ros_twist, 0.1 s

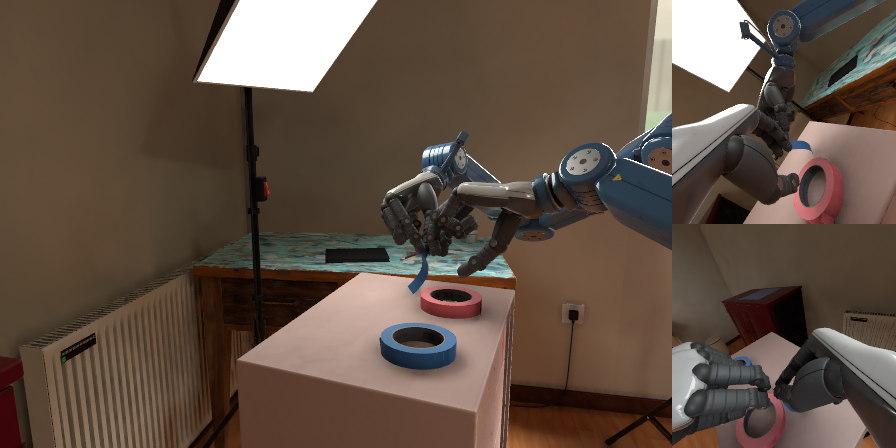R 550 -482 957, 26 69 -68, 93 -36 0, 0, tips 21 58 176, 24 72 178, 9 64 88, -15 62 79, -31 59 72. L 534 -412 946, 34 -40 -85, -9 89 -45, 42, tips 21 -35 176, 33 -97 178, 9 -98 178, -14 -57 94, -31 -55 85. Camera 1172 228 1177, -51 -84 -19, -86 52 -1

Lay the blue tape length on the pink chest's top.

right_twist: {linear: {x: 0.106, y: -0.056, z: -0.094}, angular: {x: 0.00, y: 0.00, z: 0.00}}
right_gripper: {position: 0.000}
right_thumb: {thumb_x: 0.000, thumb_y: 0.000, thumb_z: 0.000}
right_index: {index_x: 0.000, index_y: 0.000, index_z: 0.000}
right_middle: {middle_x: 0.000, middle_y: 0.000, middle_z: 0.000}
right_ring: {ring_x: 0.000, ring_y: 0.000, ring_z: 0.000}
right_little: {little_x: 0.000, little_y: 0.000, little_z: 0.000}
left_twist: {linear: {x: -0.034, y: -0.045, z: 0.004}, angular: {x: 0.05, y: -0.21, z: -0.22}}
left_gripper: {position: 0.042}
left_thumb: {thumb_x: 0.000, thumb_y: 0.000, thumb_z: 0.000}
left_index: {index_x: 0.000, index_y: 0.000, index_z: 0.000}
left_middle: {middle_x: 0.000, middle_y: 0.000, middle_z: 0.000}
left_ring: {ring_x: 0.000, ring_y: 0.000, ring_z: 0.000}
left_little: {little_x: 0.000, little_y: 0.000, little_z: 0.000}
